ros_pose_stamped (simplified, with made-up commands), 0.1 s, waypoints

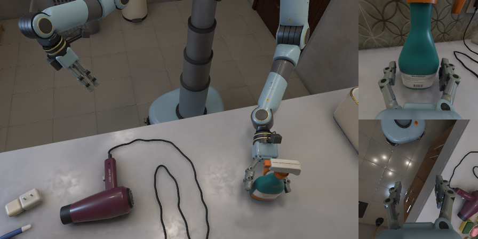R 522 -160 130, -18 30 -94, 27 93 24, 78. L 522 508 54, 87 47 -19, 47 -88 -1, 96. Camera 884 395 797, -49 -26 -83, -52 86 3
right_pose: {position: {x: 0.5224, y: -0.1603, z: 0.1295}, orientation: {x: -0.121, y: -0.977, z: -0.138, w: 0.108}}
right_gripper: {position: 0.0780}
left_pose: {position: {x: 0.5216, y: 0.5079, z: 0.0542}, orientation: {x: -0.747, y: -0.186, z: -0.618, w: 0.158}}
left_gripper: {position: 0.0960}

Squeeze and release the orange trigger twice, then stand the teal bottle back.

right_pose: {position: {x: 0.5221, y: -0.1607, z: 0.1289}, orientation: {x: -0.121, y: -0.977, z: -0.138, w: 0.108}}
left_pose: {position: {x: 0.5226, y: 0.5084, z: 0.0533}, orientation: {x: -0.749, y: -0.187, z: -0.617, w: 0.157}}
